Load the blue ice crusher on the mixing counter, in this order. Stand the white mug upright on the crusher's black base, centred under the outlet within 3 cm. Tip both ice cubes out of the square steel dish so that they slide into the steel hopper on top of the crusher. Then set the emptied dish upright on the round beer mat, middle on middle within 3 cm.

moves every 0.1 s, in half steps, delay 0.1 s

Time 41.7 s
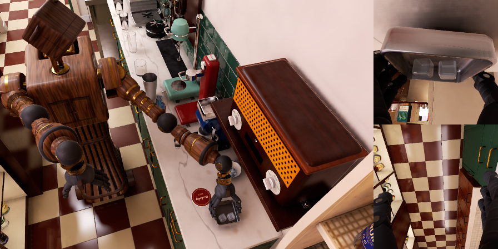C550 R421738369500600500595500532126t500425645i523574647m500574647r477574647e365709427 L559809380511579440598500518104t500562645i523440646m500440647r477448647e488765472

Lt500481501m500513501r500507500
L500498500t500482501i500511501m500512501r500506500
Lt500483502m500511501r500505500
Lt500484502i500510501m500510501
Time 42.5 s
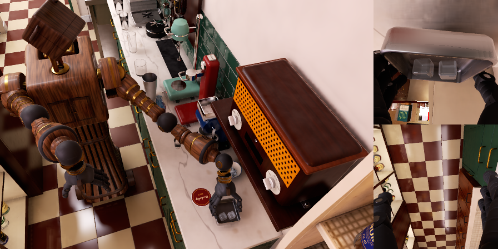C550 R421738369500600500595500532126t500425645i523574647m500574647r477574647e365709427 L559806380511579439598500518105t500563645i523440646m500440646r477448647e488765472

hold
hold
L485476499502502501500i500508501
L470452493504502500500
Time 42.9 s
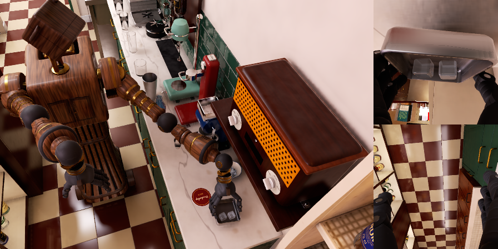C550 R421738369500600500595500532126t500425645i523574647m500574647r477574647e365709427 L558806380511579440598500518105t500563645i523440646m500440646r477448647e488765472

L455434490
L443424488499500502500
L437424492498498504500
L434426497499496502500
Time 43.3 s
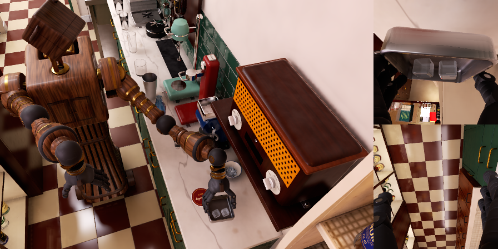C550 R421738369500600500595500532126t500425645i523574647m500574647r477574647e365709427 L548791378510580440598500517105t500563645i523440646m500440646r477448647e487770473

L430430500506492501500
L429434502512488502500
L443446502515490501500
L460462504512492502500
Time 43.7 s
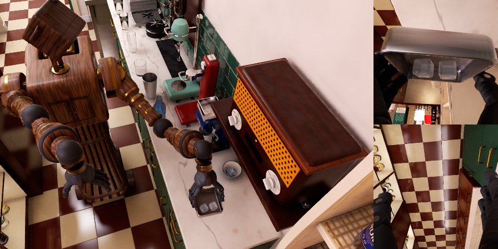C550 R421738369500600500595500532126t500425645i523574647m500574647r477574647e365709427 L533777378514583446597500524105t500563645i523440646m500440646r477448647e483773470

L478480502506496501500
L495494502
L501498503500500500500
hold
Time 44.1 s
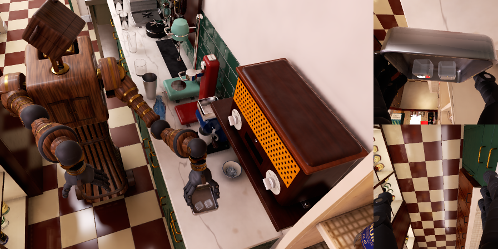C550 R421738369500600500595500532126t500425645i523574647m500574647r477574647e366709427 L529773378515585450596499527105t500563645i523440646m500440646r477448647e480772466

R497498501
R497492501e499490502 L498492499
R499484502e499480502 L500482500e500484500
R499474502e499472502 L499472502e500474500
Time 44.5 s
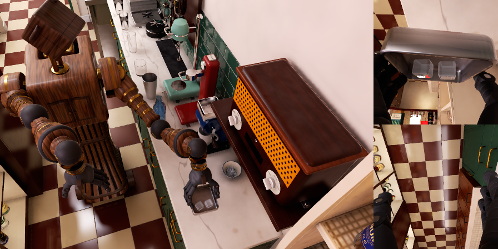C550 R421737369500600500595500532126t500425645i523574647m500574647r477574647e365709428 L529773378515585450596499527105t500563645i523440646m500440646r477448647e480771466

R499464502e500466500 L498464504e500466500
R499454502e501464498 L499454502e500458500
R499448502e502464496 L499446502e501452498
R500446500e500458500 L499444502e499450497
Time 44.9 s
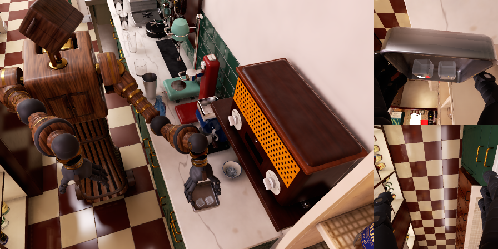C550 R421728369500600500595500532126t500425645i523574647m500574647r477574647e365701427 L529764378515585450596499527105t500563645i523440646m500440646r477448647e480764466

R500450500e500456500 L499448502e499452497
R500454500e500456500 L499454502e500456500
R500454500e500456500 L497452501e500456500
R500454500e500456500 L498452499e500456500
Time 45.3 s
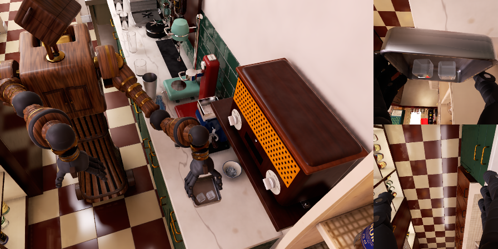C550 R421717369500600499595500532126t500425645i523574647m500574647r477574647e365692427 L529753379515585450596499527105t500563645i523440646m500440646r477448647e480753466

R500454500e500456500 L500454500e500456500
R500456500e500456500 L499456502e500458500
R500456500e500458500 L499456502e500458500
R500454500e500456500 L499452502e500456500
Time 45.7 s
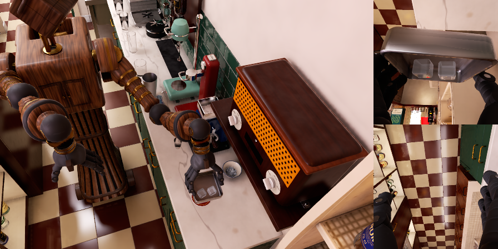C550 R421707369500600500595500532126t500425645i523574647m500574647r477574647e365682427 L529743378515585450596499527105t500563645i523440646m500440646r477448647e480743466

R500454500e500456500 L499452502e500456500
R499454502e500456500 L499452502e500456500
R499454502e500456500 L499454502e500456500
R500452500e500456500 L499452502e500456500
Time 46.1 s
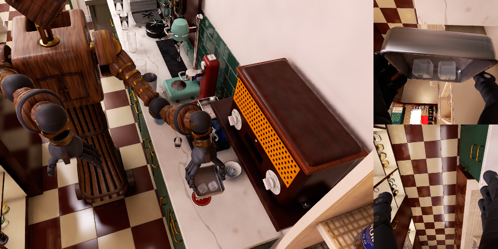C550 R421697369500600500595500532126t500425645i523574647m500574647r477574647e365672427 L529733378515585450596499527105t500563645i523440646m500440646r477448647e480733466

R500454500e500456500 L499454502e500456500
R500456500e500458500 L499454502e500458500
R500458500e500458500 L499458502e500458500
R500464500e499454502 L497464501e499462502
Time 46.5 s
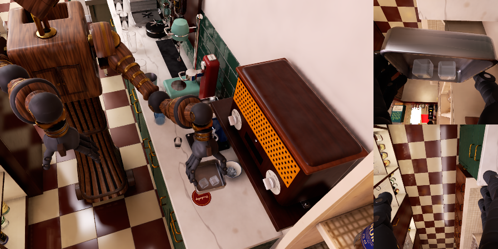C550 R421688369500600500595500532126t500425645i523574647m500574647r477574647e365662427 L529723378515585450596499527105t500563645i523440646m500440646r477448647e480723466

R500474500e498460504 L497472501e499472502
R499484502e499478502 L499482502
Re499494502
hold
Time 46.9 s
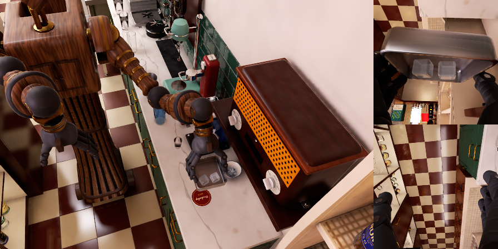C550 R421683369500600500595500532126t500425645i523574647m500574647r477574647e365654428 L529718379515585450596499527105t500563645i523440646m500440646r477448647e480717466

hold
hold
hold
L490470515496502495500
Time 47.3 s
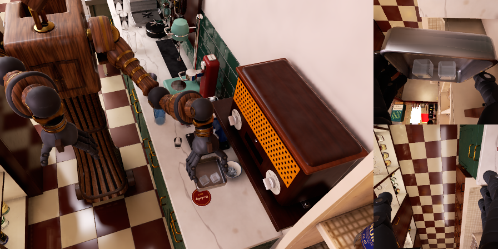C550 R421683369500600500595500532126t500425645i523574647m500574647r477574647e365654428 L529719378515585450596499527105t500563645i523440646m500440646r477448647e480717466

L482442531490506493500
L475422543487510491500
L470408550485510490500
L463404553483510489500
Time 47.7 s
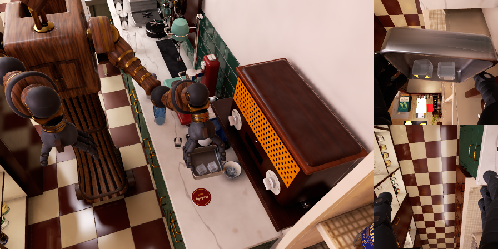C550 R421683369500600500595500532126t500425645i523574647m500574647r477574647e365654428 L525705385517580443597495522105t500563645i523440646m500440646r477448647e483719470

L462406552482512491500
L462408552482514495500
L462408552483514498500
L463410558482514500500
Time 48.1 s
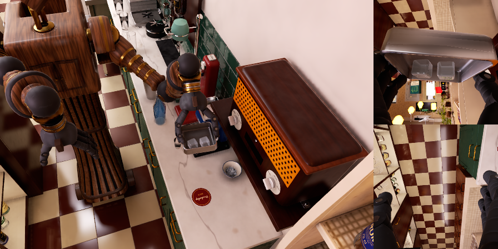C550 R421683369500600500595500532126t500425645i523574647m500574647r477574647e365654428 L517685396516570431599492514105t500563645i523440646m500440646r477448647e489718477

L465412563483514502500
L470414570485516508500t500485502i500507501
L477418576486518513500
L486430583491516518500
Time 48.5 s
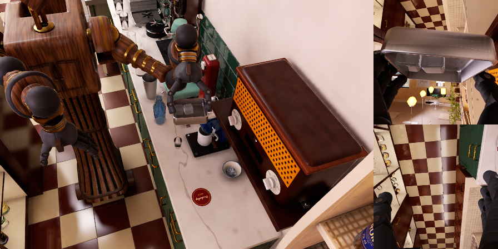C550 R421683369500600500595500532126t500425645i523574647m500574647r477574647e365654428 L510666410506562422600496504105t500563645i523440646m500440646r477448647e498710487

L496442590495514522500
L510456598501514525500
L524468602504512527500
L532484604509510527500
